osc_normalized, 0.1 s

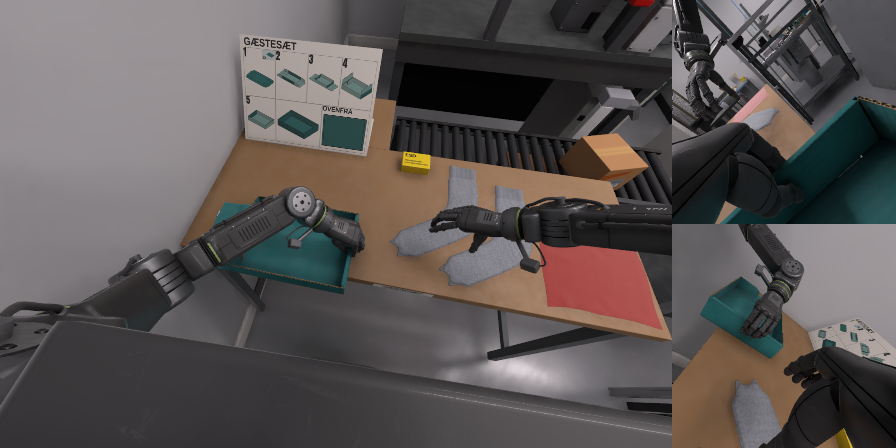R 452 -210 917, 7 19 -98, 34 92 21, 81, tips 12 -11 103, 18 89 104, 3 90 105, -11 91 102, -23 88 86. L 425 15 836, -2 -21 -98, 11 97 -21, 3, tips 13 -29 105, 18 -45 106, 5 -45 105, -10 -45 102, -23 -46 92. Base. Head 8 59. Camera 121 9 1474, 51 8 -86, 14 -99 0

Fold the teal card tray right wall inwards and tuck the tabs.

[-0.001, 0.001, 0.002, 0.000, 0.000, 0.000, -1.00, 0.000, 0.000, 0.000, 0.000, 0.000, 0.000, 0.000, 0.000, 0.000, 0.000, 0.000, 0.000, 0.000, 0.000, 0.000, 0.066, -0.004, 0.007, 0.001, 0.000, 0.058, 1.00, 0.000, 0.000, 0.000, 0.000, 0.000, 0.000, 0.000, 0.000, 0.000, 0.000, 0.000, 0.000, 0.000, 0.000, 0.000, 0.000, 0.000, 0.000, 0.000, 0.000]
